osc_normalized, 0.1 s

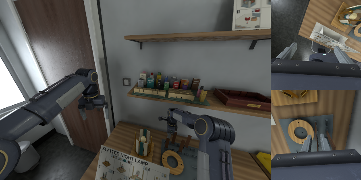R 570 -305 951, 0 0 -100, 93 -36 0, 24. L 456 185 1260, 0 0 -100, 0 -100 0, 110. Base. Camera 65 -5 1592, 91 -5 -41, -5 -100 0

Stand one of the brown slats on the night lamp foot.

[0.000, 0.000, -0.036, 0.000, 0.000, 0.000, 0.56, 0.002, -0.001, -0.001, 0.000, 0.000, 0.000, -1.00, 0.000, 0.000, 0.000]
